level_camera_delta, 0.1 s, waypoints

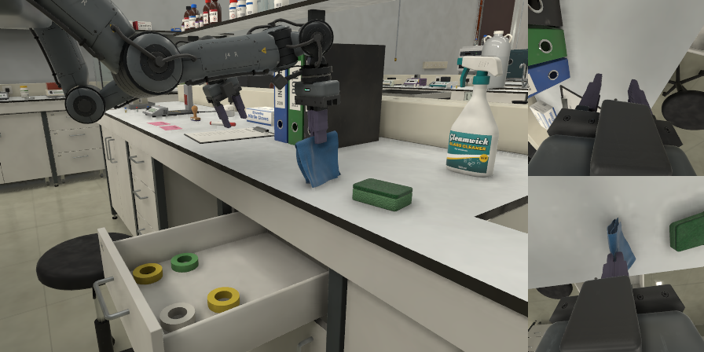R 120 149 825, 7 100 5, 55 0 -83, 4. L -90 143 1115, 33 92 21, -78 39 -49, 49. Base. Camera 505, 0 28 96, 100 2 0

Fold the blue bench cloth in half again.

R470530550490501497502 L500500500500500501500 B500500500
